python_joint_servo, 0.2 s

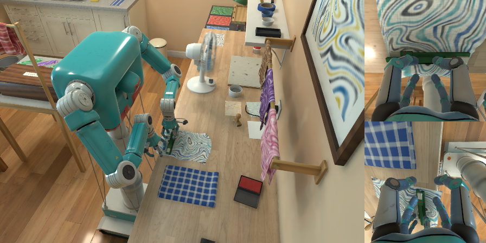R joints 36 29 -78 125 25 -99 -42, 265 -99 985, 26 1 -96, -69 71 -18, 49, tips 0 -31 123, 31 0 123, 0 31 123, -32 0 123. L joints 38 20 -70 106 -141 96 40, 291 56 960, 4 0 -100, 72 -69 2, 41, tips 0 28 123, 27 0 123, 0 -27 123, -27 0 123. Torso joints 680. Base. Camera 582 -909 2011, -16 71 -69, 98 22 -1
right.servo_j([0.625, 0.507, -1.366, 2.187, 0.432, -1.719, -0.727])
right.gripper.move(0.049)
right.move_thumb(0.000, -0.031, 0.123)
right.move_index(0.031, 0.000, 0.123)
right.move_middle(0.000, 0.031, 0.123)
right.move_ring(-0.032, 0.000, 0.123)
left.servo_j([0.655, 0.346, -1.224, 1.854, -2.453, 1.670, 0.691])
left.gripper.move(0.041)
left.move_thumb(0.000, 0.028, 0.123)
left.move_index(0.027, 0.000, 0.123)
left.move_middle(0.000, -0.027, 0.123)
left.move_ring(-0.027, 0.000, 0.123)
torso.move(0.680)
base.move(0.000, 0.000, 0.000)

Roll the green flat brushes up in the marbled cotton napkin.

right.gripper.move(0.050)
right.move_thumb(0.000, -0.032, 0.123)
right.move_index(0.032, 0.000, 0.123)
right.move_middle(0.000, 0.032, 0.123)
left.servo_j([0.671, 0.419, -1.294, 1.995, -2.512, 1.678, 0.787])
left.gripper.move(0.046)
left.move_thumb(0.000, 0.030, 0.123)
left.move_index(0.030, 0.000, 0.123)
left.move_middle(0.000, -0.030, 0.123)
left.move_ring(-0.030, 0.000, 0.123)
